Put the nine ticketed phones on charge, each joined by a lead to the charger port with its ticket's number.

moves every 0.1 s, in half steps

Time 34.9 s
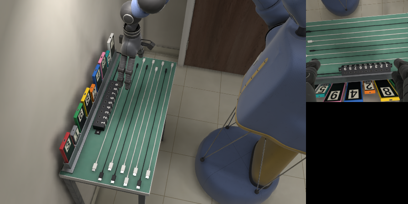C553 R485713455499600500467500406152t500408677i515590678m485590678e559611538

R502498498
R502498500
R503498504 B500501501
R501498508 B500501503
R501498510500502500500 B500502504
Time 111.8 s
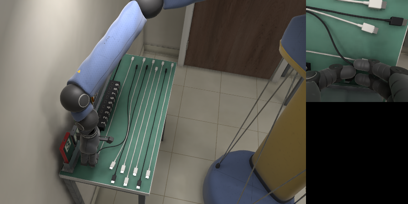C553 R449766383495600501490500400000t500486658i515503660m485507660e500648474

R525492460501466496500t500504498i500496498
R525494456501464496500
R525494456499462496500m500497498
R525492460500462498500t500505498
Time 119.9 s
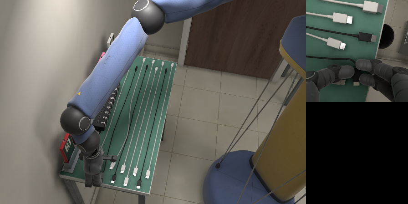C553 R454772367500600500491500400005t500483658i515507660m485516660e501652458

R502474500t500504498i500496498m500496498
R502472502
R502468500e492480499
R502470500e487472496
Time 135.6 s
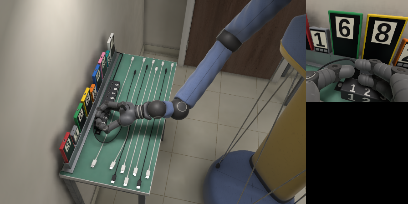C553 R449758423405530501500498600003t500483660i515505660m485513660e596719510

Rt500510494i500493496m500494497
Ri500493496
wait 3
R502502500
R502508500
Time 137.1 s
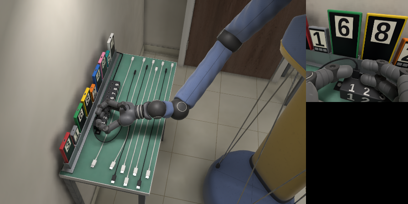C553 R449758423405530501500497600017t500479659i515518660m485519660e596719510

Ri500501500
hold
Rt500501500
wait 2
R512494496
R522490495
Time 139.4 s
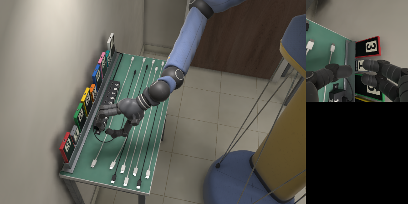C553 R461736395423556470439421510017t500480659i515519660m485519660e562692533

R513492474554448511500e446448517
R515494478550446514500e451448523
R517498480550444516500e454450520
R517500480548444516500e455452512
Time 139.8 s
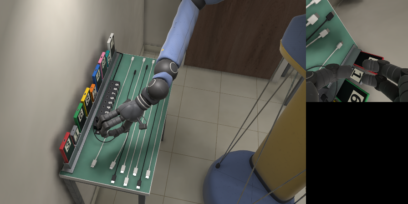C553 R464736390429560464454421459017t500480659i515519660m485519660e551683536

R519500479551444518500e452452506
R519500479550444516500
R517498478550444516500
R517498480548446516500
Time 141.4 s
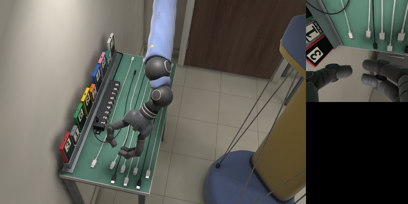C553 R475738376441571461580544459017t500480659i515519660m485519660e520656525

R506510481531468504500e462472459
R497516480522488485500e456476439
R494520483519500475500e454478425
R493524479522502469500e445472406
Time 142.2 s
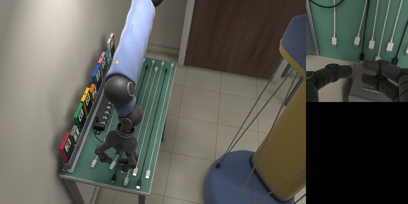C553 R471751366480597485597518481017t500480659i515519660m485519660e502647488

R492532471529502460500e473478356
R495522478522502469500e476466380
R496512486515502480500e483468414
R499506494511502489500e491480445
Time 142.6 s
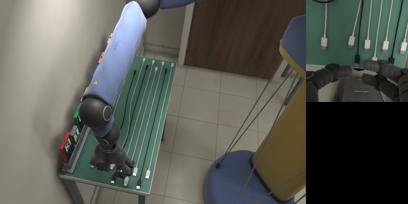C553 R470757363499600499598500482017t500480659i515519660m485519660e497642465

R501500496
hold
hold
hold
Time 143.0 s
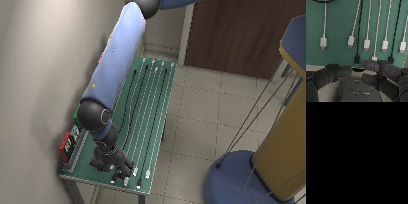C553 R470756363500600500598500481017t500480659i515519660m485519660e496640462

R502508502500500498500e499498494
R503518506501500494500e499496490
R501528508501500490500e500496484
R501536510500498486500e503504479
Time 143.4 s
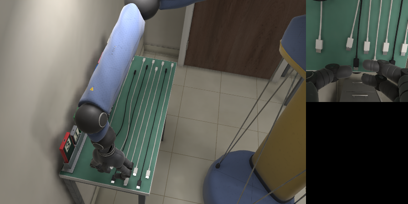C553 R470762364506600500598494482017t500480659i515519660m485519660e496640460

R500542514500498484500
R502542514500500486500
R503534508501500492500
R504526501
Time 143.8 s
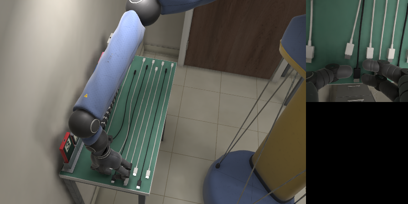C553 R470770366515599501597486482017t500480659i515519660m485519660e497643457

R502520500
R502514500
R502506500
hold
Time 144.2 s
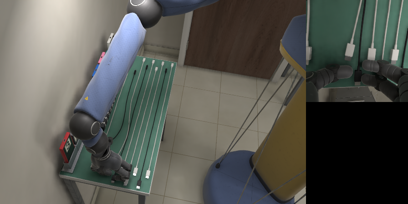C553 R470772366514599501597486482016t500480658i515519659m485519660e498644456

Rt500498501i500501502
hold
hold
R504500499
R504496499
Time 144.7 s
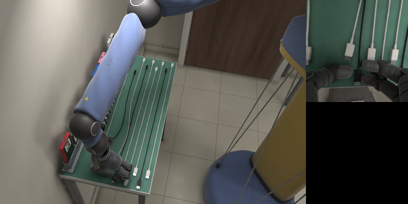C553 R470772366514599501597486482017t500480658i515518659m485519660e498644455

R506496499i500502502
R506498497500498500500t500498501i500502502
R506500497
R506504497t500499501i500502502
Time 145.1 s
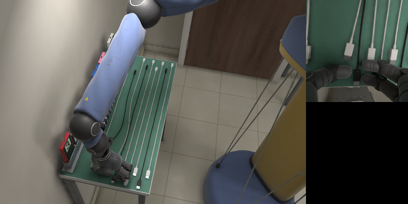C553 R470772366515599501598486483018t500479659i515519660m485519660e498644455

hold
hold
R504502499
R504498499t500504500i500497501m500496500
Rt500505500i500496500m500495500
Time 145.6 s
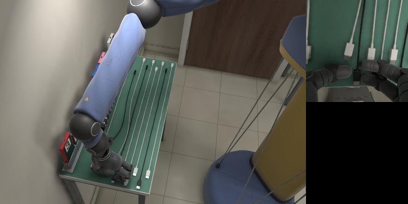C553 R471772366515599502598486483017t500479659i515518660m485519660e498644455

Rt500505500i500495500m500495500
R504498499t500504500i500495500m500495500
Rt500498500i500495500m500501500
Ri500495500
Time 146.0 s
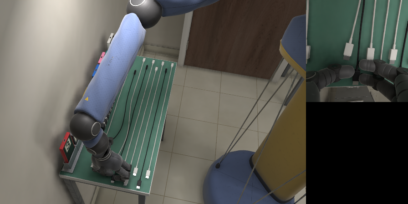C553 R471772366514599501598486483008t500483659i515512660m485515660e498644456

Ri500495500
Rt500502500i500500499m500499500
Rt500504499i500500499m500496499
Rt500505498i500499499m500495499
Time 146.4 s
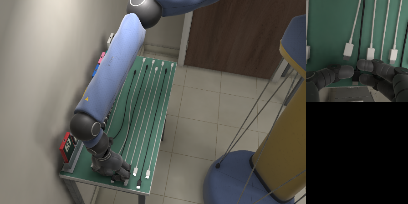C553 R471772366514599501598486483006t500483658i515509659m485515660e498644456

Rt500503499i500499500m500497499
Rm500497499
R502496500t500504499i500499500m500496499
R502488500t500504498
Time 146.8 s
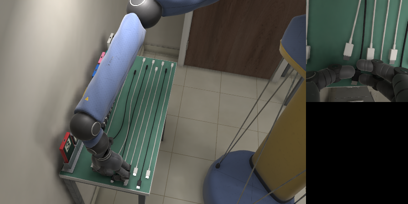C553 R471772366514599501598486483005t500484658i515508659m485515660e498644456

R504480499t500505498i500498499m500495498
R504476499i500498499m500493497
R502476500t500505497i500498499
R502472500i500498499
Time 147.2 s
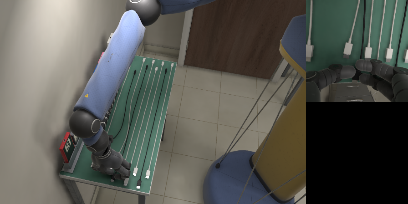C553 R471769366514599501598486483003t500485658i515506658m485515661e497642457

R502470500e490474499
R504474499i500499500e487468496
R502482498e491474493
R504490497e497488492
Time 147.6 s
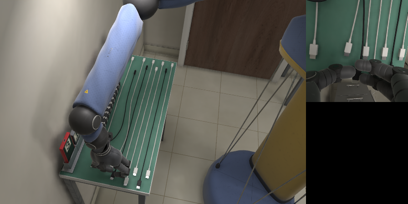C553 R471763366514599501598486483002t500486658i515505658m485515661e495637458

hold
hold
hold
R499510496
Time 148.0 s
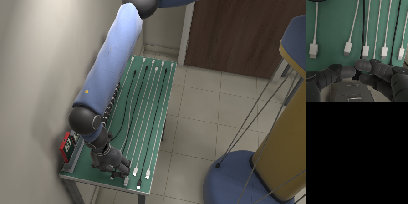C553 R471763366514599501598486483002t500486658i515505658m485515661e495636457

R497522492
R499528490
R497526492
R497522494
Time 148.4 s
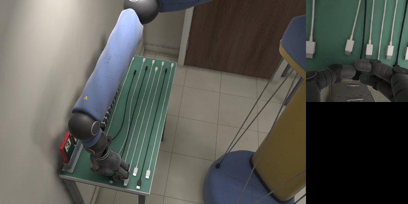C553 R470769365515599501598486483002t500486658i515505658m485515661e496639454

R499518496
R501510496
R502506498t500504498m500494497
Rt500501499m500498499
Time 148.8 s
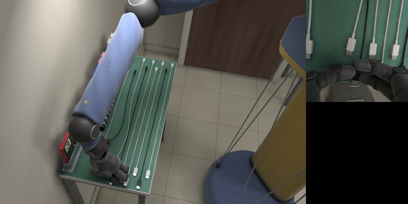C553 R469772364515599501598486483002t500486658i515505658m485516661e497641452

Rt500499500i500501500m500501500
Rt500497500i500502500m500502500
Rt500496500i500504500m500504500
Rt500495500i500505500m500505500
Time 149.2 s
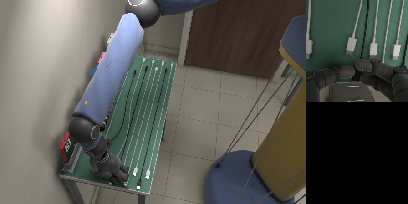C553 R469772364515599501598486483006t500483658i515506658m485518661e497641452

Rt500495501i500514502m500506500
Rt500495501i500512502m500502500
Rm500499499
Rt500497501
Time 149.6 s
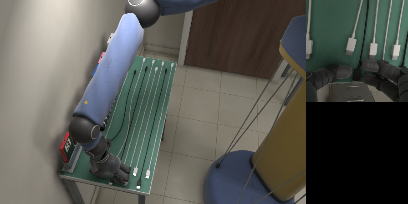C553 R469772364514599501598486483019t500478658i515519660m485522661e497641452

R502498500500500502500t500499501i500500501m500498499
R504498499499500510500i500499500m500498500
R504498499498500518500t500500501
R504502499498500514500
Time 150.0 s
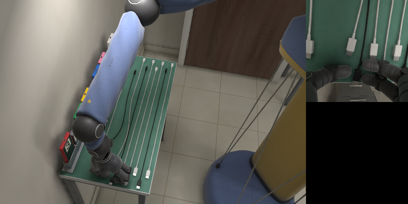C553 R469772364510599501598490483019t500478658i515519660m485520660e496641455

R504504499t500501501
hold
Rt500501500
Rt500501500
R504502499t500501501
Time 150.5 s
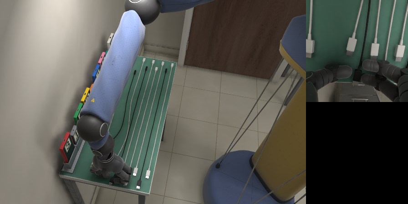C553 R469772364505600500598495483017t500479658i515519660m485519660e497641456

Rt500501501
R504498499
R504494499500502500500
R504494499500510500500t500500501
R506496501502518500500
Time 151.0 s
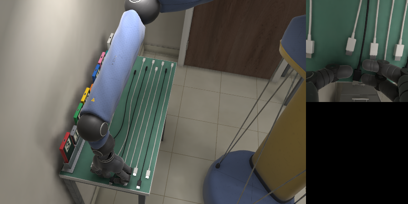C553 R469772364505600500598495480017t500480659i515519660m485519660e497641456

R506496501502520500500
R506496501500520500500
R504500501500514500500t500500499
R504506499
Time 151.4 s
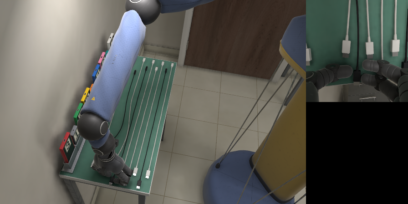C553 R470772364505600500594495468017t500480659i515519660m485519660e497642458

hold
Rt500499501
R504500499
hold
Rt500503501i500496500m500496500
Rt500504501i500495500m500495500
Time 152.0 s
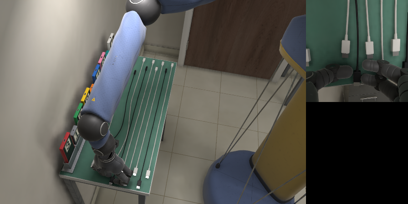C553 R470773364505600500594495467016t500480658i515519660m485519660e497643457

Ri500495500m500495500
Rt500498501i500495500m500500499
Ri500495500m500501499
Ri500495500
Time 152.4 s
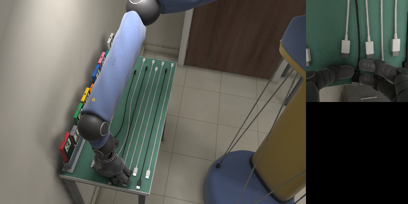C553 R470773364505600500594495467009t500482658i515512660m485516660e497643457

Ri500495500
Rt500501500i500500499m500499499
Rt500503499i500499498m500496499
Rt500505498i500498497m500495498
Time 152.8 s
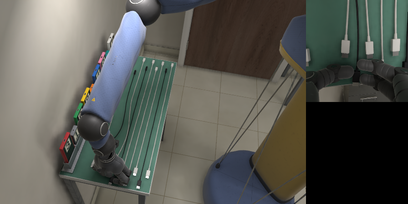C553 R470773364505600500594495467008t500483657i515509659m485516659e497643457

hold
Ri500497499
R504498499t500504499
R504490499m500496499
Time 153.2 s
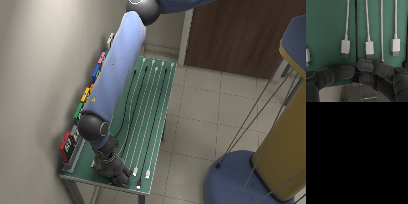C553 R470773364505600500594495467006t500484657i515509659m485515659e497643457

R502482500
R502476500t500505498i500497498m500495498
R502474500i500496498m500495498
R502470500
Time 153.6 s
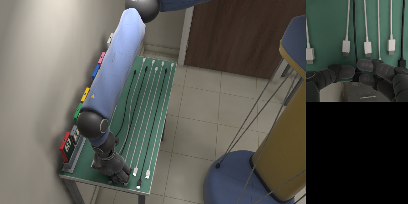C553 R470769364505600500594495467005t500484658i515509659m485515660e497641458

R502468498
R502474498
R502484500
R502492500
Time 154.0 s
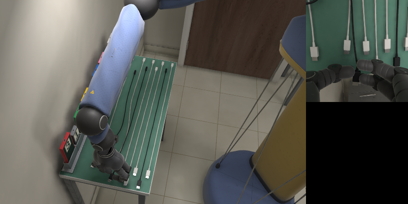C553 R470765364505600500594495467005t500484658i515508659m485515660e496639459

hold
hold
hold
R504478503
R505458509498500502500
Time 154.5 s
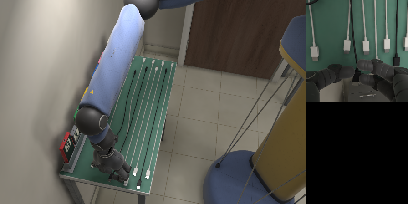C553 R470763364505600500594495467005t500484658i515508659m485515660e495638460

R510442515488500518500
R517440522480500533500e497476613
R520438528470500546500e507482644
R522442525465500553500e522498650
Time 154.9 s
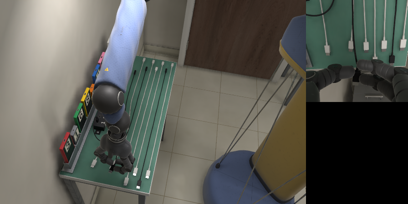C553 R472751368484598487594511467005t500484658i515508659m485515660e495633481

R523452521464500551500e531508641
R520458517468500547500
R516462514469502542500e545528615
R513470519468512532500e551536608
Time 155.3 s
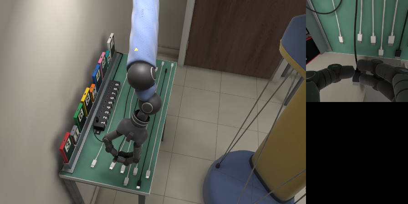C553 R475742371454582468586533462005t500484658i515508659m485515660e502636506

R509472521462524521500e556542602
R501480522458536502500e551538580
R493492521458546485500
R488496516456550475500
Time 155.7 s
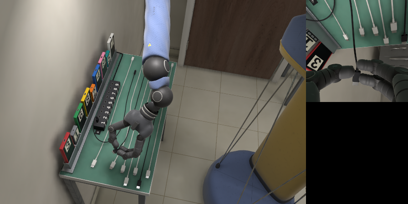C553 R475737376442571461572522434005t500484658i515508659m485515660e511643521

R490498513458550471500
R490496515458550471500
R490498517458550473500
R490498517458550473500e526520527
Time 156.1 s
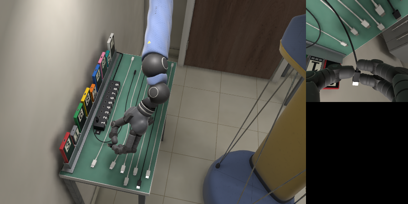C553 R472737379442571460544486411005t500484658i515508659m485515660e517649527

R490496517458552471500e523518523
R490494515458550473500
R490496517458550475500
R488496520457550477500
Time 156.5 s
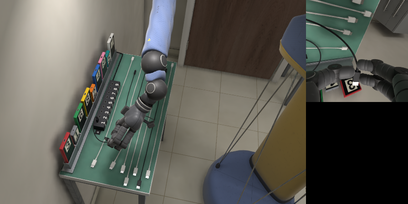C553 R470737383441570460504453412005t500484658i515508659m485515660e523654531

R487496524453550482500
R487496524452552484500e536522530
R487496524454552486500e533522524
R487496522454550486500e533526518
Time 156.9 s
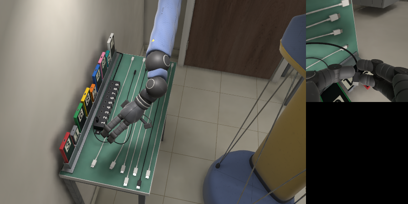C553 R466737388435565460468429438005t500484658i515508659m485515660e530658537

R487496522454550486500e534530516
R487496522454552486500e532532510
R487496522454552486500
R489496522454550486500
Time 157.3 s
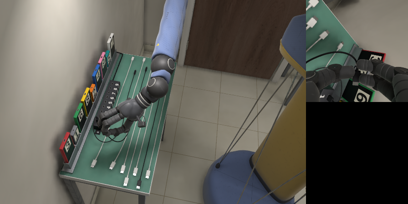C553 R463736393429560464446420475005t500484658i515508659m485515660e536665539

R487496524454552486500
R490500534450548488500
R496504543445544495500e541528517
R501508552443542499500e545526522
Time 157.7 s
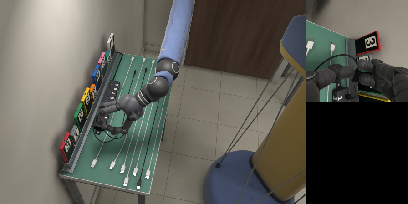C553 R460737400422554469438428530005t500484658i515508659m485515660e544672541

R503510554442542502500e550534516
R503512556442540504500e554538511
R503512556442540504500
R503512554442540504500
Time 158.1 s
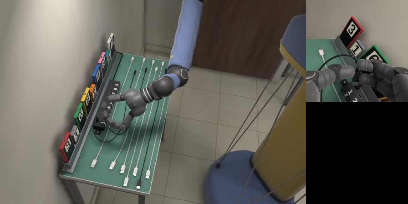C553 R460739412413542473453450573005t500484658i515508659m485515660e555679544

R503512554442542504500
R503512554440542502500e551548487
R501510552442542504500e546546482
R493516541455540512500e542562454
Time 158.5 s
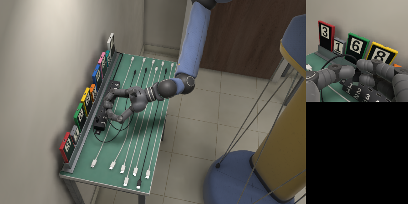C553 R460742424407532484479487597005t500484658i515508659m485515660e565688542

R487524526474538520500
R479532511491538525500
R474536501502536530500
R477532495506532529500e533582365
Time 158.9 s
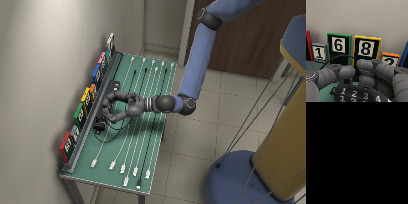C553 R455748429401515505505498600005t500484658i515508659m485515660e573705522

R483526494507526523500e539568380
R490516497506520515500e536550408
R494508499503512510500e526532440
R497502496503506506500
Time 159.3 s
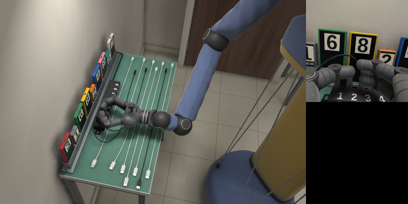C553 R452752429402503519519496598005t500484658i515508659m485515660e580715504

hold
R501496496
hold
hold
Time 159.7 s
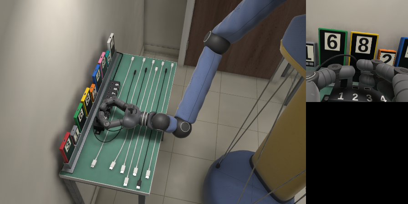C553 R452752429402502520520495598005t500484658i515508659m485515660e580716502

R500502500e506502501
R496510503500498498500e514506502
R496514503502496498500e519506504
R498508502e516506502
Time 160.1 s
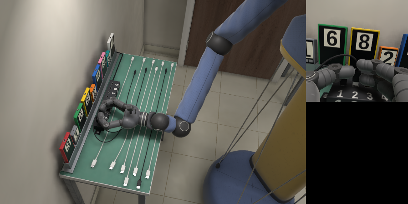C553 R451754429402503519519495598005t500484658i515508659m485515660e583717502

R498504502e516506500
R500502500e518506498
R502500500500498500500e512504498
hold
